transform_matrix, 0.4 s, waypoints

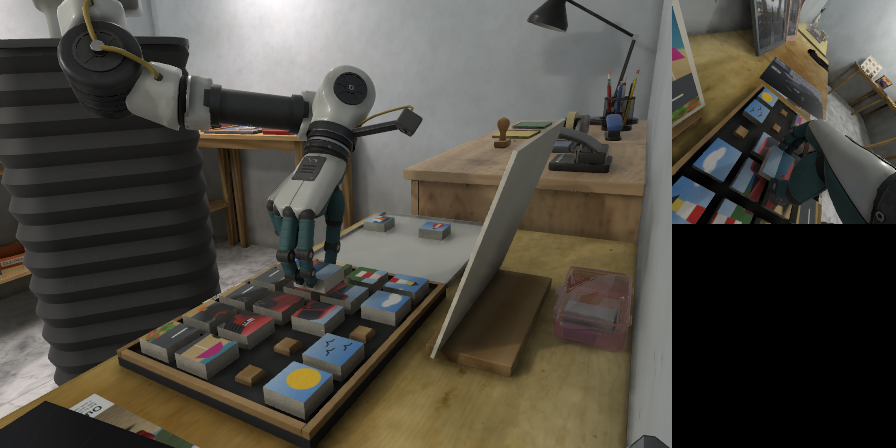R 254 -533 71, 0 0 -100, -76 -65 0, 40, tips 14 20 124, 23 74 125, 6 75 125, -10 41 57, -22 41 51. Base. Camera 120 -1061 292, 28 91 -29, 95 -31 -5
matrix: 0.651 -0.759 -0.001 0.254 -0.759 -0.651 0.002 -0.533 -0.003 0.000 -1.000 0.071; gripper: 0.040; thumb: 0.014 0.020 0.124; index: 0.023 0.074 0.125; middle: 0.006 0.075 0.125; ring: -0.010 0.041 0.057; little: -0.022 0.041 0.051
base: 0.000 0.000 0.000

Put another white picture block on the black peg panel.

matrix: 0.657 -0.754 -0.013 0.203 -0.754 -0.657 -0.013 -0.599 0.001 0.018 -1.000 0.067; gripper: 0.025; thumb: 0.017 0.049 0.116; index: 0.022 0.059 0.122; middle: 0.006 0.060 0.121; ring: -0.011 0.042 0.056; little: -0.022 0.042 0.051
